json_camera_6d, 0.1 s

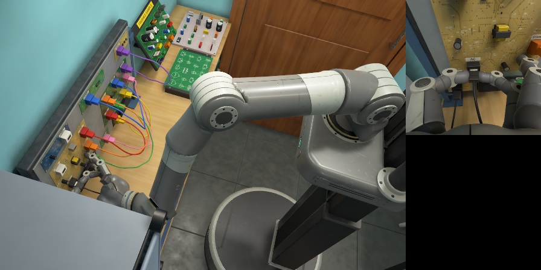R -384 152 1015, -94 -20 27, 33 -71 62, 11, tips 0 -18 154, 30 95 176, 0 16 157, -30 94 176. Base. Camera 1946, 11 -55 -83
{"arm": {"position": [-0.384, 0.152, 1.015], "rotation": [-0.069, -0.671, -0.738, 0.332, -0.713, 0.617], "gripper": 0.011, "thumb": [0.000, -0.018, 0.154], "index": [0.030, 0.095, 0.176], "middle": [0.000, 0.016, 0.157], "ring": [-0.030, 0.094, 0.176]}, "base": [0.000, 0.000, 0.000]}

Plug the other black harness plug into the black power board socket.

{"arm": {"position": [-0.405, 0.139, 1.011], "rotation": [-0.057, -0.673, -0.737, 0.333, -0.709, 0.621], "gripper": 0.000, "thumb": [0.000, -0.001, 0.146], "index": [0.030, 0.094, 0.176], "middle": [0.000, -0.015, 0.137], "ring": [-0.030, 0.094, 0.176]}, "base": [0.000, 0.000, 0.000]}
